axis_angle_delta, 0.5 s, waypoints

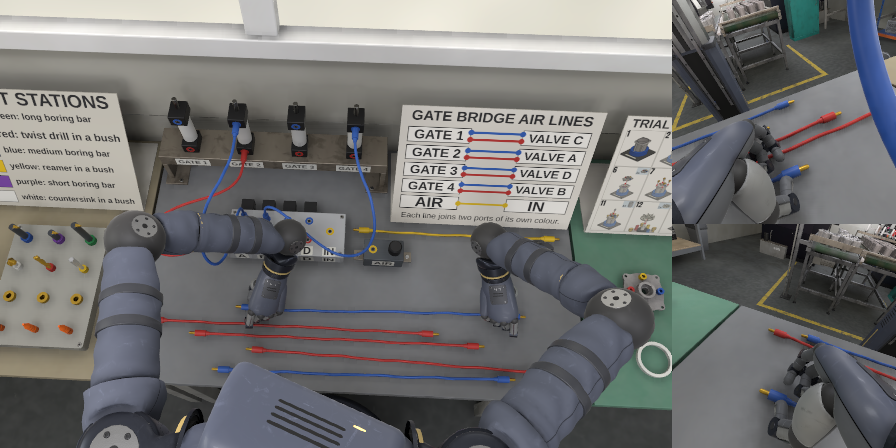R 392 -422 16, 0 -40 -92, -100 2 -1, 10, tips 18 29 106, 18 65 108, 6 43 74, -10 40 66, -21 39 60. L 381 164 15, 1 40 -91, 100 -2 0, 10, tips 17 -29 106, 18 -65 108, 6 -43 74, -10 -41 66, -22 -39 60. Base. Camera 82 -48 1191, 40 2 -92, 5 -100 0

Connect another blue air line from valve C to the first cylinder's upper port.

right position: 0.0 0.0 -2.1; rotation: -0.23 -0.70 0.68 0.2; gripper: 1.1; thumb: 0.0 0.0 0.0; index: 0.0 0.0 0.0; middle: 0.0 0.0 0.0; ring: 0.0 0.0 0.0; little: 0.0 0.0 0.0
left position: 0.0 0.0 -2.1; gripper: 1.0; thumb: 0.0 0.0 0.0; index: 0.0 0.0 0.0; middle: 0.0 0.0 0.0; ring: 0.0 0.0 0.0; little: 0.0 0.0 0.0
